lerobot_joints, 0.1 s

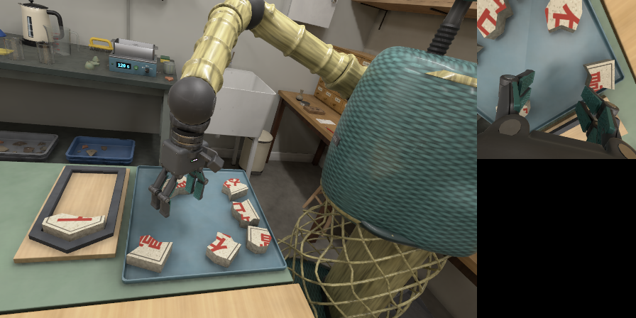R joints 110 -4 70 94 -71 -68 -56, 601 298 910, 2 1 -100, 56 83 2, 84. Torso joints 589. Camera 506 764 1306, -3 -87 -49, -98 -8 21
{"j1.pos": 110.3, "j2.pos": -3.5, "j3.pos": 69.9, "j4.pos": 93.6, "j5.pos": -70.8, "j6.pos": -68.2, "j7.pos": -55.8, "grip.pos": 75, "t1.pos": 589.1}

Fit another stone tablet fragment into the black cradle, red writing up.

{"j1.pos": 113.4, "j2.pos": -1.8, "j3.pos": 68.9, "j4.pos": 102.4, "j5.pos": -69.8, "j6.pos": -65.2, "j7.pos": -40.1, "grip.pos": 75, "t1.pos": 589.5}
